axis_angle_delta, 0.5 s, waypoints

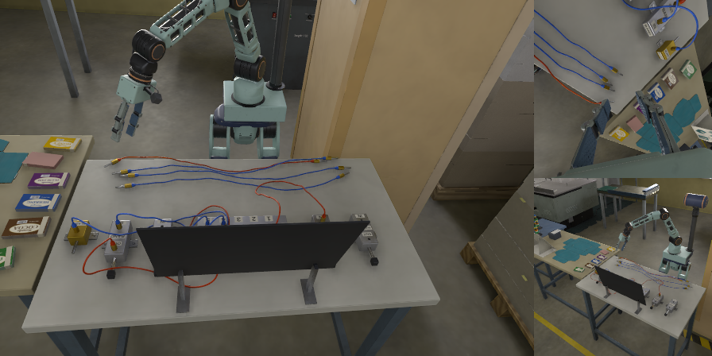R 469 -421 1128, 15 -37 -92, 85 -42 31, 58. Base. Camera 1406 -137 1809, -72 14 -68, 11 99 9

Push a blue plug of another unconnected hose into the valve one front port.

position: 2.0 1.8 -3.1; rotation: -0.71 0.42 0.56 32.7
